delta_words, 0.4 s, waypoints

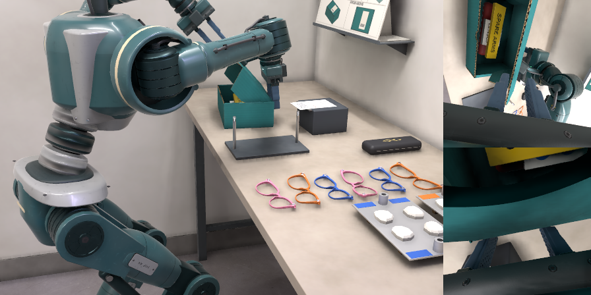R 158 420 1477, 11 99 1, -9 0 100, 64. L -15 232 1487, 65 75 7, 75 -66 7, 26. Base. Camera 484, 0 36 93, 100 1 0

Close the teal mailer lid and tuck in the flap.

R right 0 L right 1 up 5 near 1 tipnear 1 tipleft 6 B500500500
